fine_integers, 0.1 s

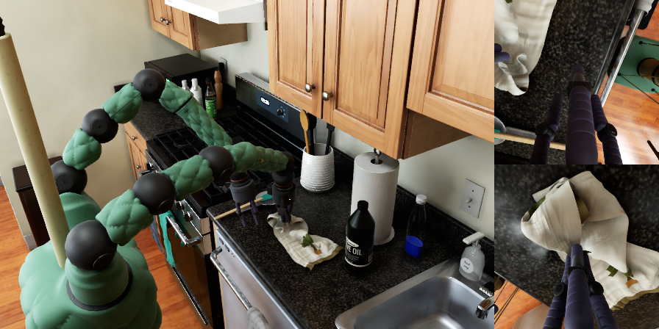R 698 18 62, 6 7 -100, 99 -11 6, 4. L 569 25 102, 12 -21 -97, -73 -68 6, 42. Camera -7 -1103 1027, 39 78 -49, 88 -48 -5
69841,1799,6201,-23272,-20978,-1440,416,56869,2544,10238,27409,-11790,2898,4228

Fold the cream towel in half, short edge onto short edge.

69756,1295,3777,-23183,-20949,-1429,0,56698,2191,8682,27498,-11845,2861,4226
